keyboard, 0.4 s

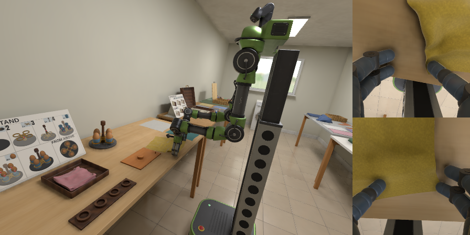R 113 544 1296, 0 100 -1, 31 1 95, 70, tips 0 -43 145, 12 50 146, -12 40 146. L 61 544 1073, 0 100 1, 31 -1 95, 42, tips 0 30 145, 12 -29 146, -12 -29 146. Base. Camera 1381, 3 26 97, 99 -11 0

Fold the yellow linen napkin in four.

R> w1 index 0 -7 1 middle 0 -1 0 L> x3 thumb 0 1 0
